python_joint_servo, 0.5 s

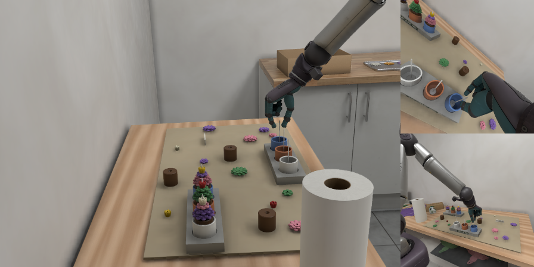R joints -17 28 -49 120 87 36 -100, 488 -118 114, 0 0 -100, 100 7 0, 6, tips 15 32 124, 15 61 126, 6 44 74, -10 41 66, -22 39 59. Torso joints 719. Base. Camera 623 1150 575, 8 -93 -36, -100 -6 -5
arm.servo_j([-0.301, 0.485, -0.852, 2.097, 1.526, 0.620, -1.742])
arm.gripper.move(0.006)
arm.move_thumb(0.015, 0.032, 0.124)
arm.move_index(0.015, 0.061, 0.126)
arm.move_middle(0.006, 0.044, 0.074)
arm.move_ring(-0.010, 0.041, 0.066)
arm.move_little(-0.022, 0.039, 0.059)
torso.move(0.719)
base.move(0.000, 0.000, 0.000)

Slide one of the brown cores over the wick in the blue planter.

arm.servo_j([-0.361, 0.402, -0.915, 2.073, 1.345, 0.617, -1.576])
arm.move_thumb(0.015, 0.031, 0.124)
arm.move_index(0.015, 0.062, 0.126)
arm.move_middle(0.006, 0.044, 0.073)
